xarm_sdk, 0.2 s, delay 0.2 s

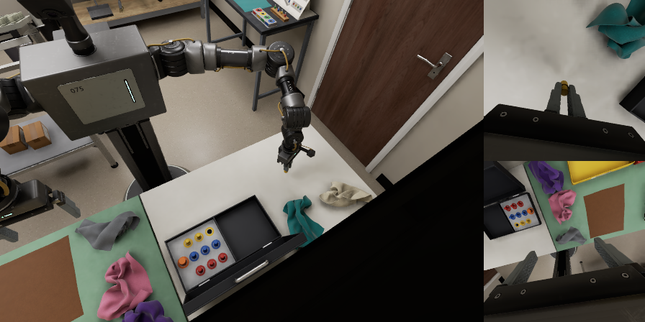R 547 -175 1303, 0 0 -100, 0 -100 0, 110. L 478 570 920, 13 6 -99, 42 -91 0, 13. Base. Camera 880 98 1835, -47 28 -84, 45 89 5
right.set_servo_cartesian([546.9, -175.1, 1303.5, 180.0, 0.0, 0.0])
right.set_gripper_position(850)
left.set_servo_cartesian([477.8, 570.0, 919.7, 179.8, -8.1, 24.6])
left.set_gripper_position(100)
base.move(0.0, 0.0, 0.0)

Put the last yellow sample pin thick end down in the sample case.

right.set_servo_cartesian([546.9, -175.2, 1303.5, 180.0, 0.0, 0.0])
left.set_servo_cartesian([497.9, 511.4, 966.6, 180.0, -7.9, 20.6])
left.set_gripper_position(78)
